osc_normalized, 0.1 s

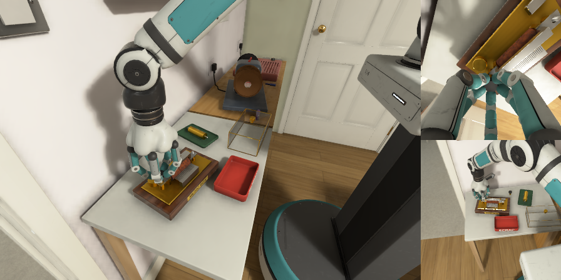R 653 305 95, 0 0 -100, -88 47 0, 18, tips 0 -17 147, 16 -6 147, 11 13 147, -10 14 147, -16 -5 146. Camera 446 606 443, 20 -78 -59, -96 -27 2

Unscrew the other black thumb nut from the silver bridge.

[0.000, 0.000, 0.000, 0.002, 0.000, 0.317, 0.96, 0.000, -0.031, 0.019, 0.044, -0.018, 0.031, 0.025, 0.044, 0.025, -0.031, 0.032, 0.025, -0.031, -0.012, 0.025]
